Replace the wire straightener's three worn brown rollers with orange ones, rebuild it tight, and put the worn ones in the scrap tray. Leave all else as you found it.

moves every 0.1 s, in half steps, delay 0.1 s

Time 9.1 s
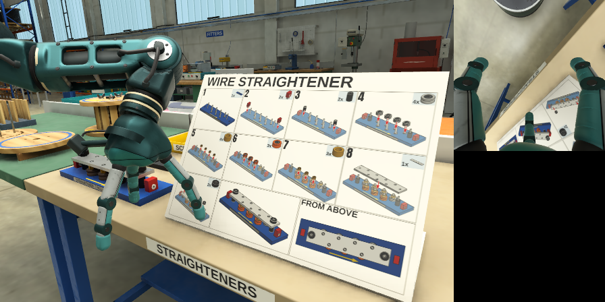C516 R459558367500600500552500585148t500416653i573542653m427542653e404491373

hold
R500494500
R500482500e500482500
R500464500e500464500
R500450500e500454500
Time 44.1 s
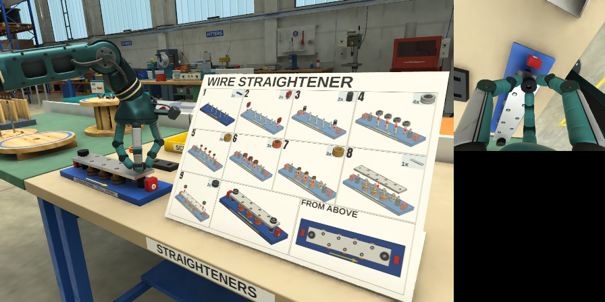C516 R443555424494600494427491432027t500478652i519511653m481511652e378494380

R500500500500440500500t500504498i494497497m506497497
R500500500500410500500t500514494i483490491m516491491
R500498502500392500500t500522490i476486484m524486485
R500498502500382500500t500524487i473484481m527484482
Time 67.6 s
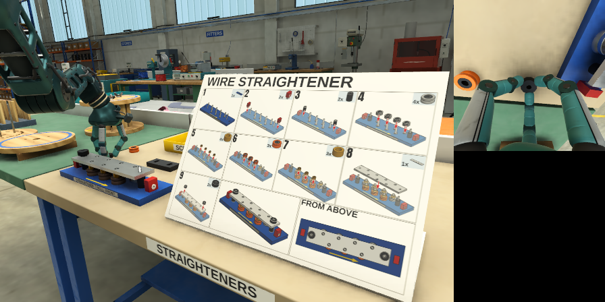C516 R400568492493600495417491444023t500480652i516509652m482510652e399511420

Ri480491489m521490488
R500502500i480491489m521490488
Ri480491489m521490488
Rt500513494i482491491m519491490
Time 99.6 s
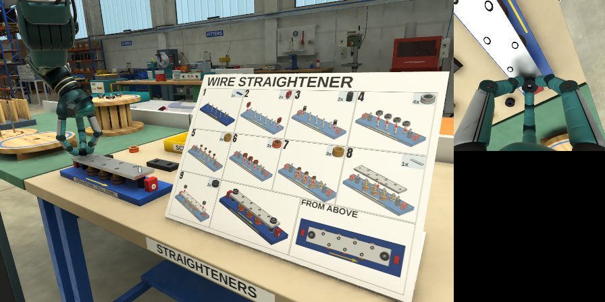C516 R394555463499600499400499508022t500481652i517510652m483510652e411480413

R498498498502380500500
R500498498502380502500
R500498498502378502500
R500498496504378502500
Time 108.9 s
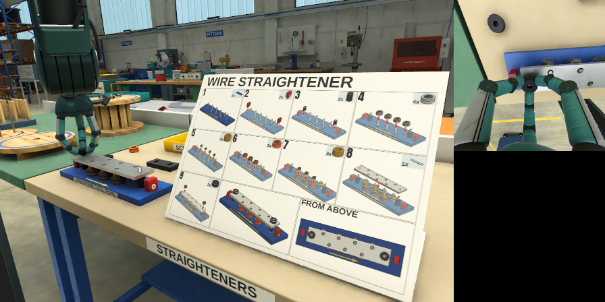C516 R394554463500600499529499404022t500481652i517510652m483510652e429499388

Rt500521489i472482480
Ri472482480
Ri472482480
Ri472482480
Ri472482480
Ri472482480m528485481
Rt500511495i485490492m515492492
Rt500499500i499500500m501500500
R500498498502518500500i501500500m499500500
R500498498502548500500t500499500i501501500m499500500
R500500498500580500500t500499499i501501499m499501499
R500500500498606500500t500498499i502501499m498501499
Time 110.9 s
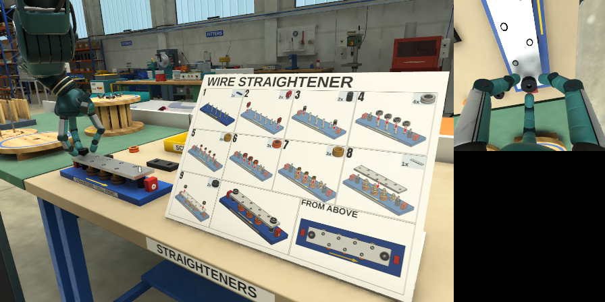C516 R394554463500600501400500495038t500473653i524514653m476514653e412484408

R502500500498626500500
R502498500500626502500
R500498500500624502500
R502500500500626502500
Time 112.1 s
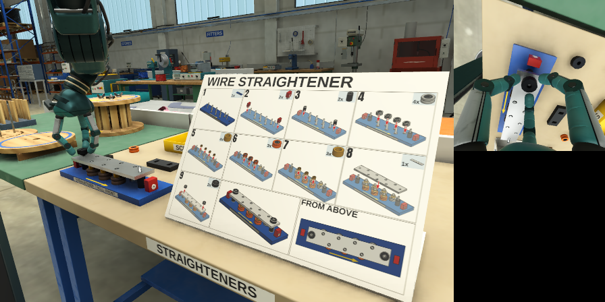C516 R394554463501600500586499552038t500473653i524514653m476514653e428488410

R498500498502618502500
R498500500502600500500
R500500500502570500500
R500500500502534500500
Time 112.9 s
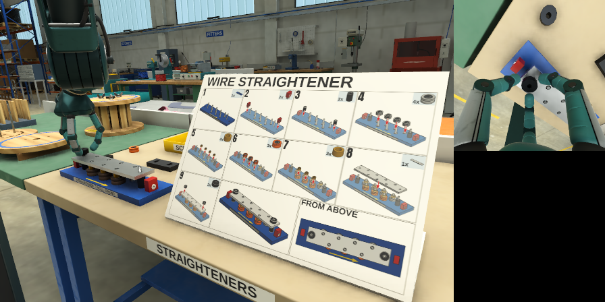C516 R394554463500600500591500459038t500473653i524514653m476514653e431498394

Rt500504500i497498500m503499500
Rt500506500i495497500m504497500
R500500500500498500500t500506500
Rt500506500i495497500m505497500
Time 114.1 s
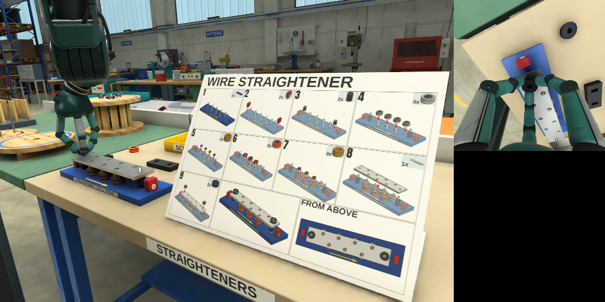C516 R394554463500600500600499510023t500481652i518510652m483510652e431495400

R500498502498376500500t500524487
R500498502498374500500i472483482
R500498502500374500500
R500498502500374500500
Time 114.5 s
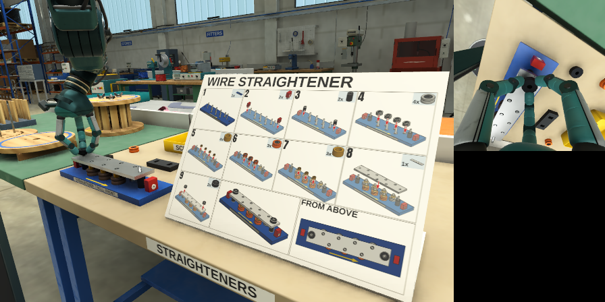C516 R394554463500600500556500583022t500481652i517510652m483510652e425484415

R500498502500374498500
R500498502500374498500
R498498502500374498500
R498498502500374498500
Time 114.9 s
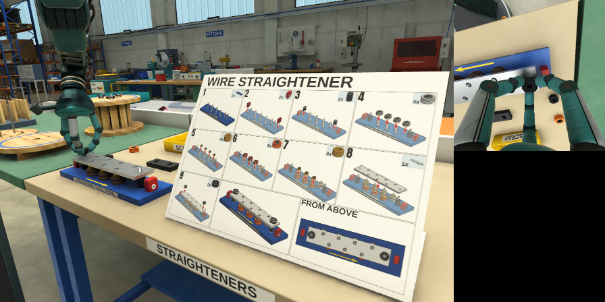C516 R394554463499600500473500596022t500481652i517510652m483510652e416470425

R498500502502372498500
R498500500502374498500
R498498500502374498500
R498500500502374498500
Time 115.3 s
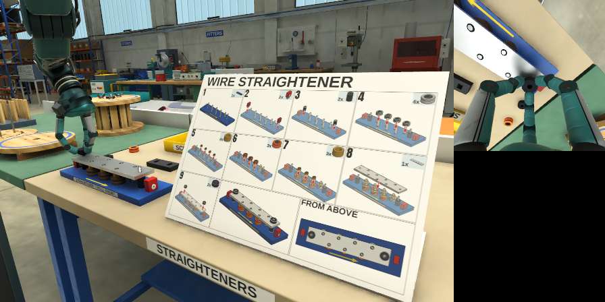C516 R394554463499600499408500540022t500481652i517510652m483510652e410475418

R498500500502372500500
R498500500504372500500
R498500498504372500500i473483481m527484481
R498500498504374500500i473483481m527484481
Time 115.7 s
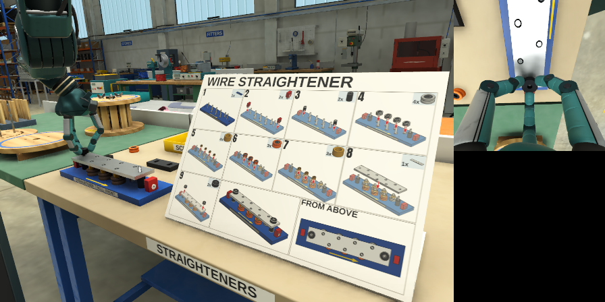C516 R394554463500600499411499455022t500481652i517510652m483510652e414488404

R498500498502374500500i473483481m527484481
R498498498502372500500i473483481m527484481
R498496498502374502500i473483481m527484481
R500494498502392502500i473483481m527484481
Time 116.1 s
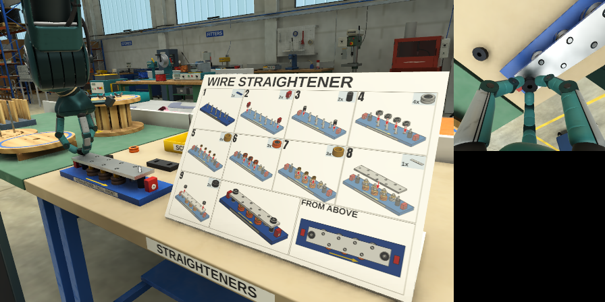C516 R394554463501600499479499402022t500481652i517510652m483510652e423497392

R500494498504414502500i473483481m527484481
R500496498504448502500i473483481m527484481
Ri473483481m527484481
R500496500500496502500i473483481m527483481
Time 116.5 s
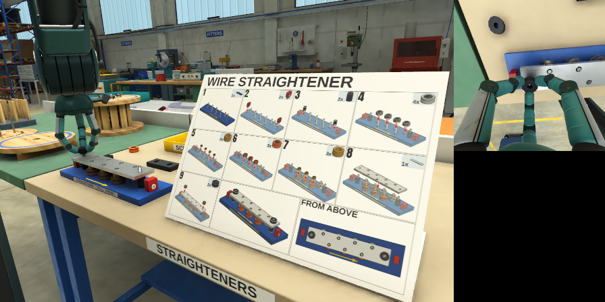C516 R394553463501600500529500404022t500481652i517510652m483510652e429499388

R500498500i473483481
Ri473483481
Ri473482481m527483481
Ri473482481m527483481
R500496498t500521489i475484484m525485483
R500492498t500520490i477485485m523486485
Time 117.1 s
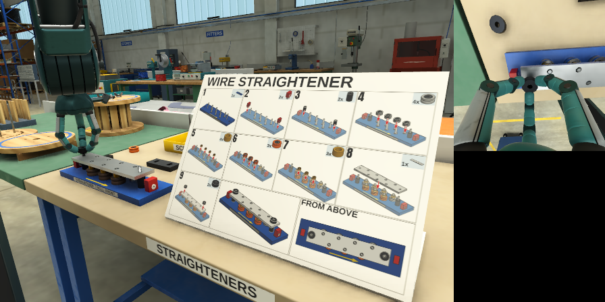C516 R394553463500600500530500405022t500481652i517510652m483510652e429499388

R500482498t500519491i478485487m522486486
R500470500t500518491i479486487m521487486
R515464510500504500500i479486488m521487487
R543468529500514500500t500517492i480486488m520487488
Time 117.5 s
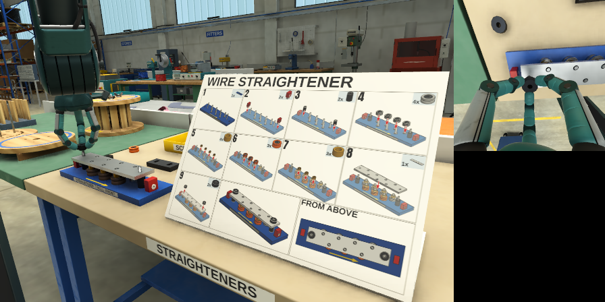C516 R394549463500600500530500405023t500481652i518510652m483510652e429499388

R571478546500522500500i480486488m520487488
R584490556500526500500i480486488m520487488
R590498558500528500500i480486488m520488488
R590500558500528500500i480486488m520488488
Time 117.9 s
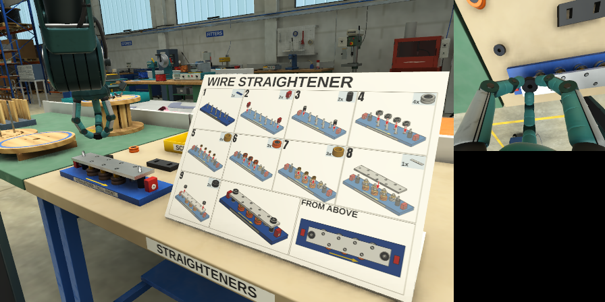C516 R406545471500600500517500401023t500481652i518510652m483510652e431498393

R590498558500528500500t500516492i481486488m519488488
R588498558500528498500i481486488m519488488
R584508556500526498500i481486488m519488488
R579526551502524498500i481486488m519488488
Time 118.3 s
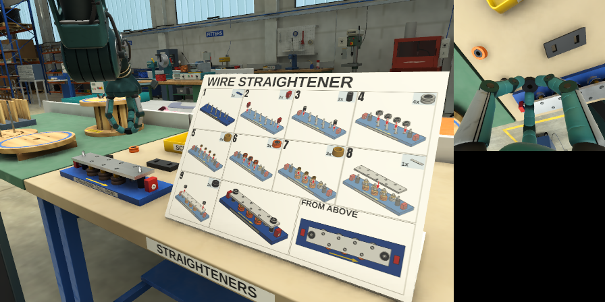C516 R424545483499600499497499400023t500481652i518510652m482510652e436495401

R562550539502518498500i481486488m519488488
R534570522502510500500i481486488m519488488
R513580508500504500500i481486488m519488488
R502578500i481486489m519488489
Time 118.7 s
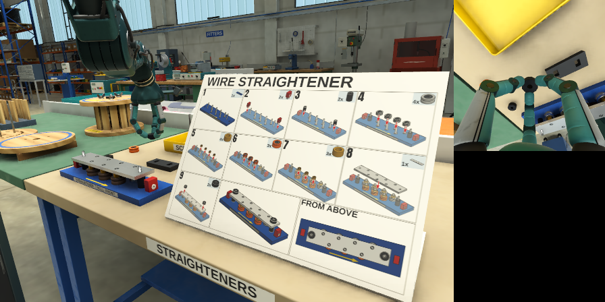C516 R437554491500600500484499401023t500481652i518510652m482510652e439491408

R498562500i481486489m519488489
R498544498502500498500i481486489m519488489
R498524500i481486488m519488488
R498510500502500500500i481486488m519488488
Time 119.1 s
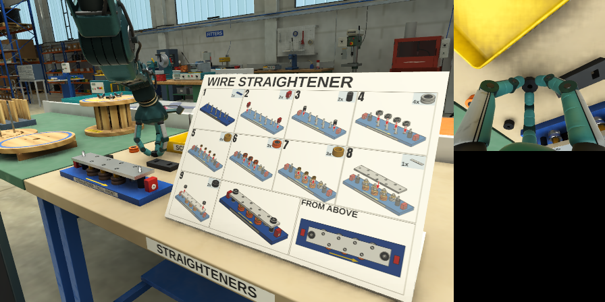C516 R437567491500600499484499401023t500481652i518510652m482510652e439488412

Ri481486489m519488489
Ri481486489m519488489
Ri481486488m519488489
Ri481486488m519488489
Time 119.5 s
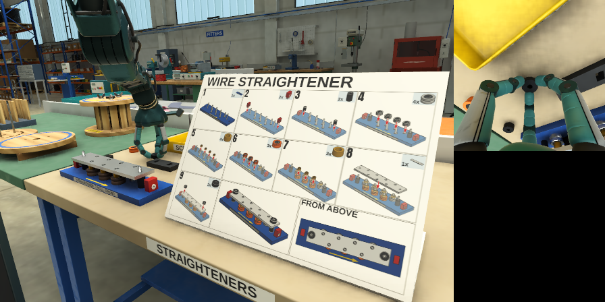C516 R437568491500600500484500401023t500481652i518510652m482510652e439488412

Ri481486488m519488489
R500504498i481486489m519488489
Ri481486489m519488489
Ri481486489m519488489
Ri481486489m519488489
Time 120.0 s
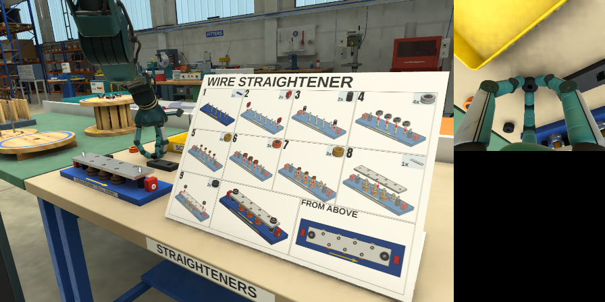C516 R437568491500600500484500401023t500481652i518510652m482510652e439488412

Ri481486489m519488489
Rt500512495i485489492m515491492
Rt500504499i495496498m505497498
Rt500499500i501500500m499500500
Rt500499500
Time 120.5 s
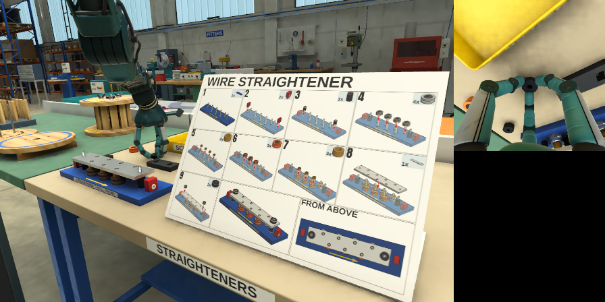C516 R437568491500600500484500401024t500481652i518510652m482510652e439488412

R500500498t500498500i501501500m499501500
R500486498t500498500i502501500m498501500
R500466498t500494500i505503500m495503500
R496438496500502500500t500489500i509505500m490506500
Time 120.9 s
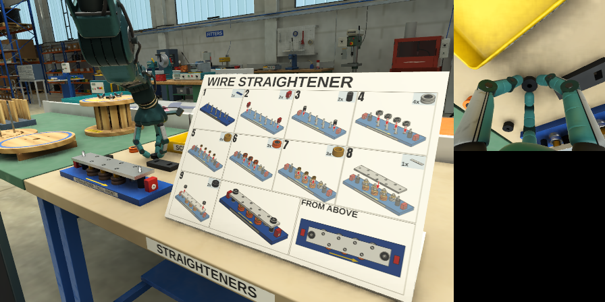C516 R437567491500600500484500401030t500478653i520512653m480512652e439489411

R490422485500504500500t500485500i513507500m486508501
R476422465500506500500t500483500i515509500m484509501
R464436444500510500500t500482500i516509500m484509500
R454460428498514500500t500482500i516509500m484509500
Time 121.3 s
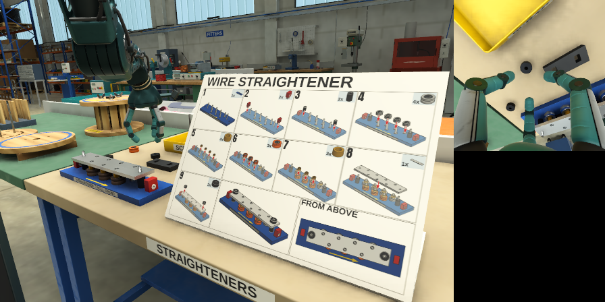C516 R434552487500600501480501402065t500459653i535520653m464521653e438493405

R447480420498516500500m490506500
R445494415498518500500
R445500415498518500500
R445502417498518500500
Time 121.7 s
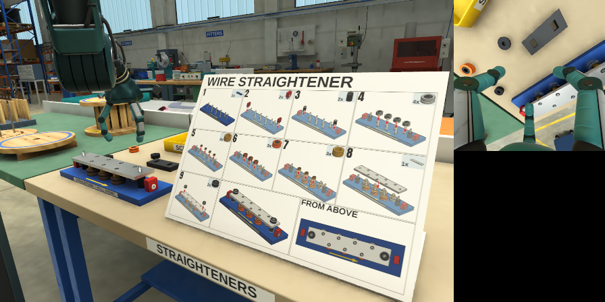C516 R423548470500600501469501405093t500445653i547527653m452527653e435499392

R443502417498516500500
R443502415498516500500
R445500415498516500500
R447500418500516502500
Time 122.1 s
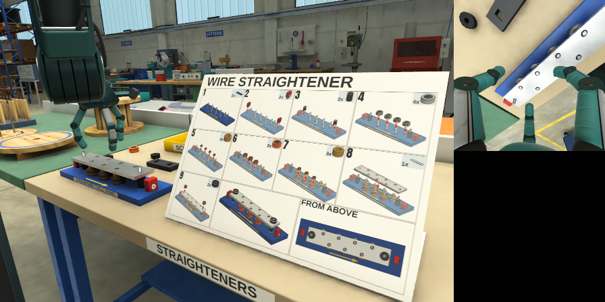C516 R412548453500600501458501409094t500444653i548528653m452528653e434502380

R450500424498516502500
R462502443498512500500
R476500465498508500500
R488500483
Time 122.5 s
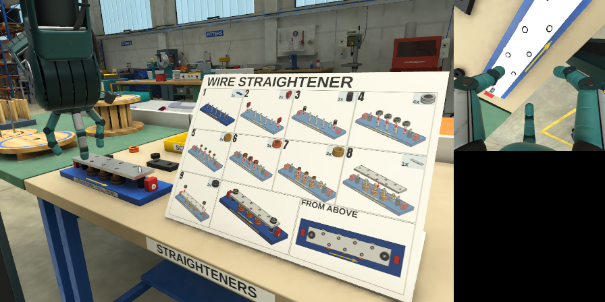C516 R403548440500600501450501414094t500444653i548528653m452528653e434503373

hold
hold
hold
hold
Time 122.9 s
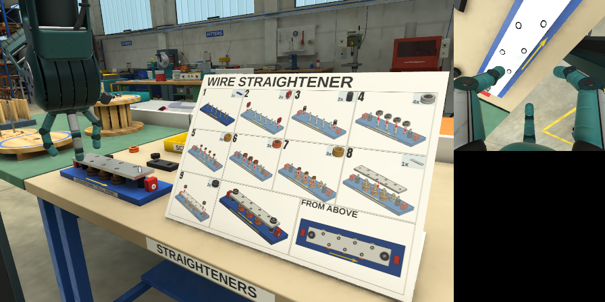C516 R402548438500600500449500414094t500444653i548528653m452528653e434503373

B500500499
B501500489
B504500472
R502500500 B506500455
B506500451
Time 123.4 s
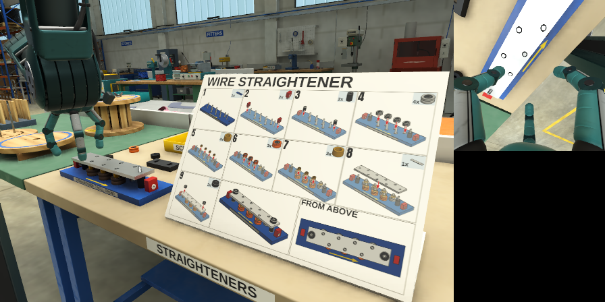C516 R405548439500600500446500416094t500444653i548528653m452528653e435503373

B504500461
B502500480
hold
hold
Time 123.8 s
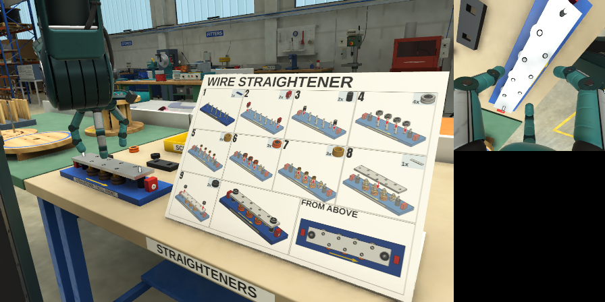C516 R417548441500600500437500422094t500444653i548528653m452528653e439503372

hold
hold
R502500500
hold
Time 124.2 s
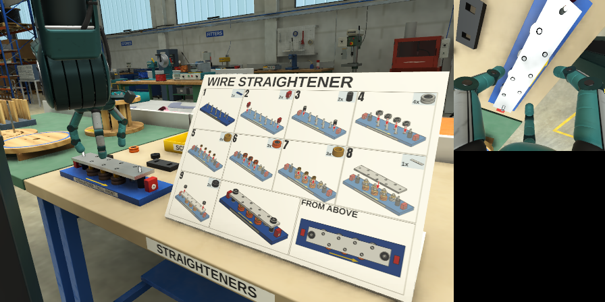C516 R416548441500600500437500422094t500444653i548528653m452528653e439503372

hold
hold
R500512500
R502524500
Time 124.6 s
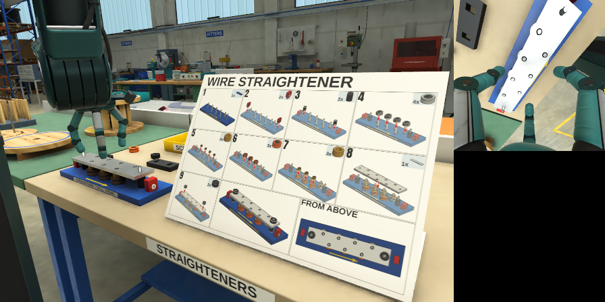C516 R416548441500600500438500422094t500444653i548528653m452528653e439503372

R504538500
R502544500
R500540500
R500530500
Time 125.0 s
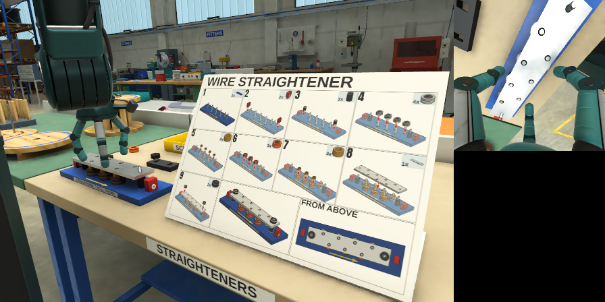C516 R417555441500600500437500422094t500444653i548528653m452528653e439504371

R500516500
hold
hold
hold
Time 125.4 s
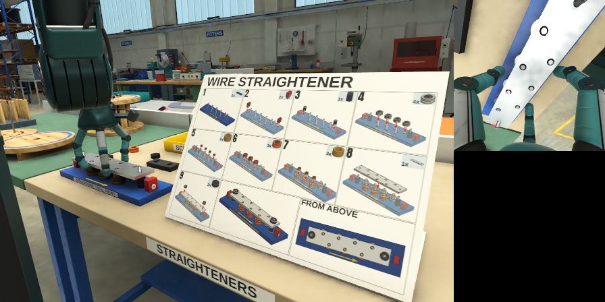C516 R417559441500600500437500422094t500444653i548528653m452528653e439504371

hold
hold
R500498502
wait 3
Rt500521500i486492500m514492500
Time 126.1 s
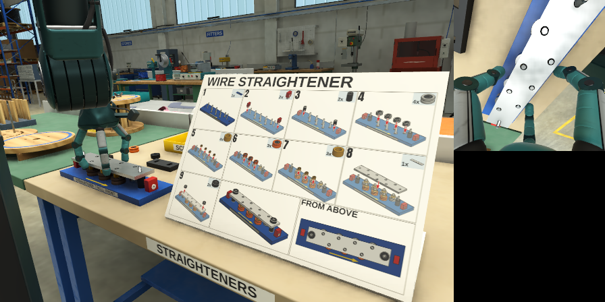C516 R417559442500600500437500422094t500444653i548528653m452528653e439504371

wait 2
Rt500516497i486492498m513493498
Rt500524494i482490496m517490496
Rt500532490m516491496
Rt500538487i485491497m514491497
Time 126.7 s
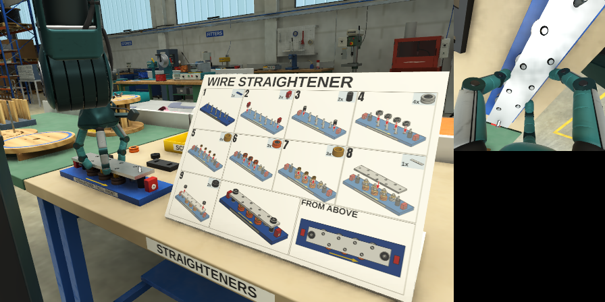C516 R416559442500600500437500422073t500456654i539523653m461522653e439504371

Rt500538486i486491497m513492497
Rt500538486
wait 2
R500490498
R500476498
R498454500
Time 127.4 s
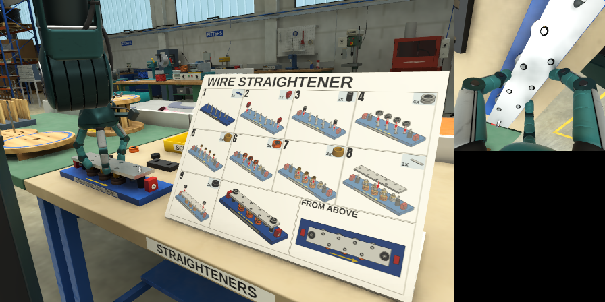C516 R417558441500600500437500422073t500457654i540523653m461523653e439504371

R499438506500498500500
R500442534500486500500
R503462567500474500500
R504482593500466500500
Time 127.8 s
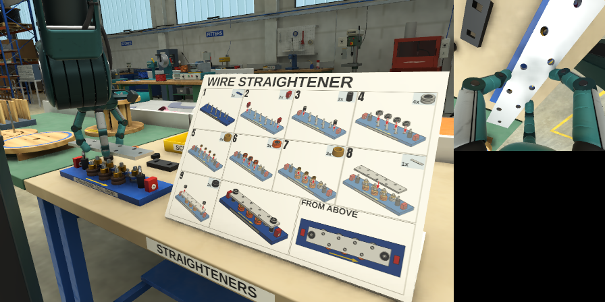C516 R416547446500600500442500418073t500457654i540523653m461523653e438503373

R503494601500462500500
R503496603500460500500
R505498601502460500500
R505496601502460500500
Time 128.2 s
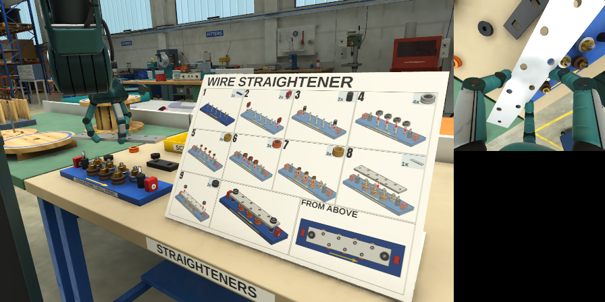C516 R417546466500600499466499406073t500457654i539523653m461523653e435499387

R503502597502460500500
R502524591502464500500
R502550573502472500500
R501556542502484502500
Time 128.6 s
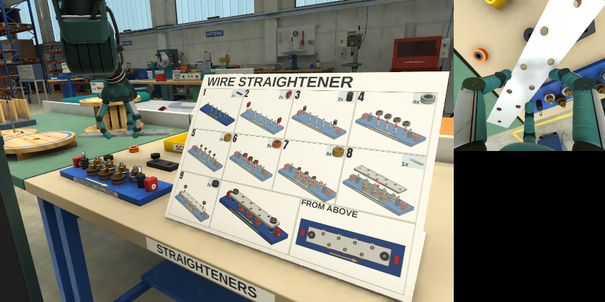C516 R418550485501600498492498400073t500457654i539523653m461523653e434492403

R500544516
R500524500504498500500
hold
R498498498502500500500
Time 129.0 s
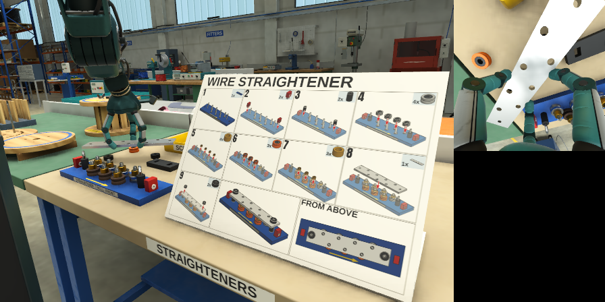C516 R418558489500600499497499400073t500457654i539523653m461523653e434488409

hold
hold
R500510500
R500522500
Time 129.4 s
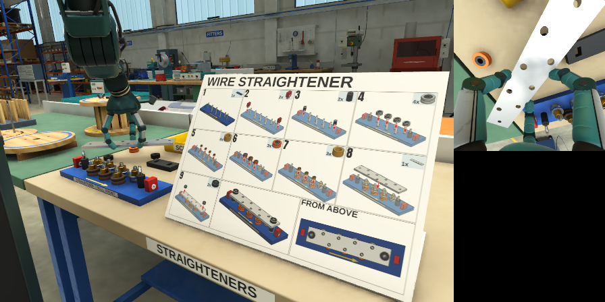C516 R418558489500600500497500400073t500457654i539523653m461523653e434488408

R500530500502500500500
R500532502
R500530500
R500522500
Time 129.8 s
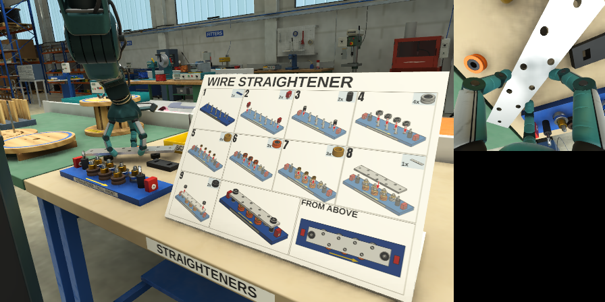C516 R418565489500600500497500400073t500457654i539523653m461523653e433487410

R500510500
hold
hold
R500504498t500507499i489494498m510494498
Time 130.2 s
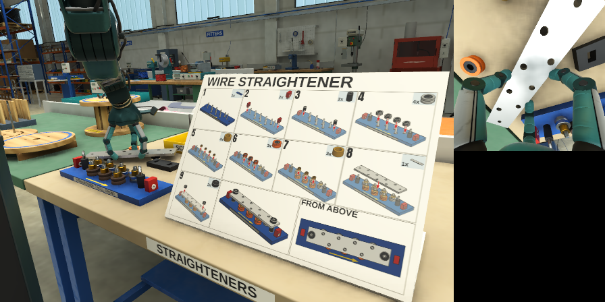C516 R418566490500600501497501400073t500457654i539523653m461523653e433486411

Rt500502500i496498500m504498500
Rt500501500i501500500m499500500
Rt500501500i502501500m498501500
Rt500500499i502501500m498501500
R500500500t500499500i503501500m497502500
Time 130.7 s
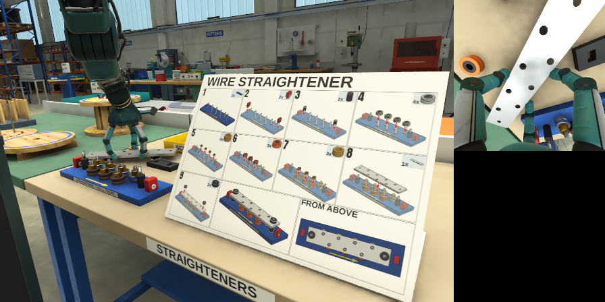C516 R418566489500600501497501400077t500454654i541523653m460523653e433486411

R500490500t500495499i505503500m495503500
R500478500t500492499i507504499m493504499
R500470500t500495499i505503499m495503499
R500470500t500499499i501501499m499501499
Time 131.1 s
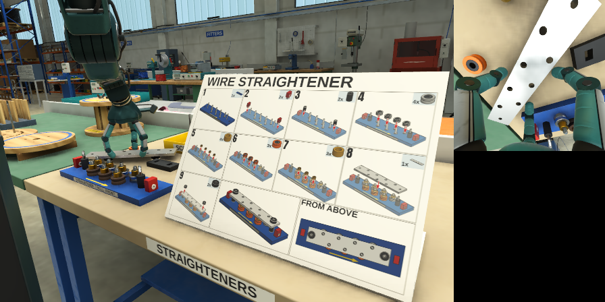C516 R418564489500600501497501400089t500447653i546527653m454526653e433487410

R500480500t500501500i498499500m501499500
Rt500501500m502499500
hold
hold
R500484500t500503500i498499500m502499500
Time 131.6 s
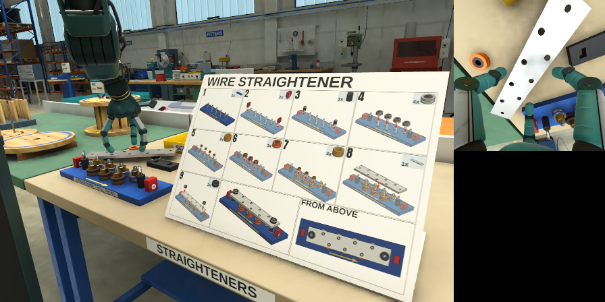C516 R418561489500600501497501400088t500448653i545526653m454526652e433488409

R501468494500502500500t500508500i493496500m507496500
R502448478500508500500t500512500i490494500m510494500
R507438456500514500500t500512500i490494500m510494500
R512452429498522500500t500512500i489494500m510494500
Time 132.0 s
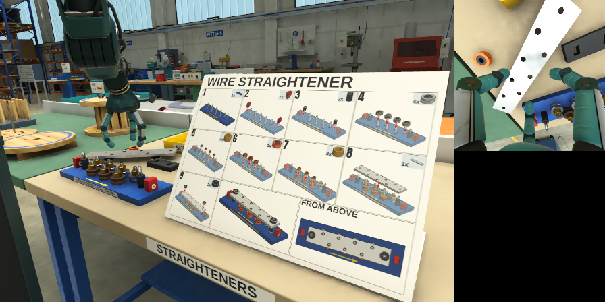C516 R418555488500600501495501400075t500455653i540523653m460523652e434490406

R514478407498530500500t500512500i489494500m510494500
R516494395498534500500t500512500i489494500m510494500
R516500395498534500500t500505500i495497500m509495500
R515502397498534500500t500505500i495497500m504497500
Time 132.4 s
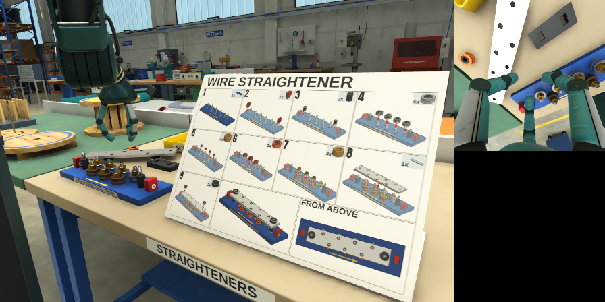C516 R421548471500600501476501403045t500470653i527516653m472516653e436498391

R516502395498534500500t500502499i498499499
R516502395498534500500t500507498i491495497m507496497
R515502397498534500500t500501500i498499500m502499500
R515508401498532500500t500503499i495497498m505497498
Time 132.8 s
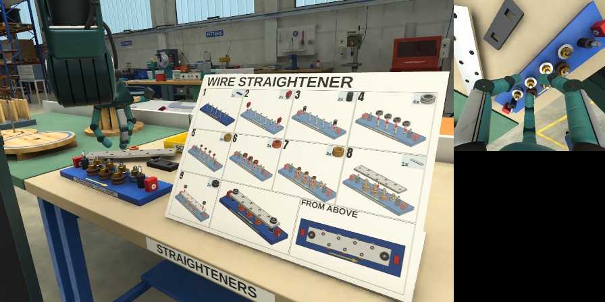C516 R424548450499600501454501411034t500476652i522513652m478513652e440503374

R514514411498528500500t500498501i502501501m498501501
R511524441498520500500i502501501
R505528474
R501522494
